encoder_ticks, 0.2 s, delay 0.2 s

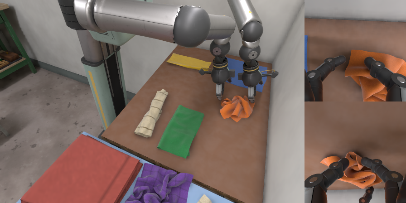R joints 91 3 -109 88 -71 -14 85, 543 35 853, 26 -1 -97, -1 100 -1, 20, tips 0 -20 145, 23 101 131, 0 18 146, -23 103 129. L joints 96 14 -123 77 -53 -9 -117, 682 98 843, 38 3 -93, -3 -100 -4, 31, tips 0 25 145, 23 -99 132, 0 -24 146, -23 -100 131. Torso joints 734. Base. Camera 547 -670 1429, -33 63 -70, 89 45 -2
3086,2086,812,3052,1243,1894,3010,20,0,-20,145,23,101,131,0,18,146,-23,103,129,3135,2202,654,2925,1450,1945,718,31,0,25,145,23,-99,132,0,-24,146,-23,-100,131,734,0,0,2048

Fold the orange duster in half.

3071,2090,810,3036,1275,1889,2980,20,0,-20,146,23,103,129,0,18,146,-23,103,129,3124,2176,655,2867,1435,1997,696,31,0,25,145,23,-103,128,0,-24,146,-23,-104,128,734,0,0,2048
